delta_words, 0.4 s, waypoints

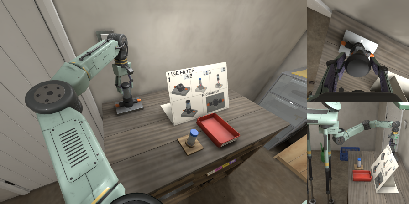R -164 354 569, 0 100 0, 71 0 71, 67. Base. Head -21 39. Camera 509, 0 63 78, 100 0 0

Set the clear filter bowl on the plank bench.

R right 1 cw 54 B500500500 E501500
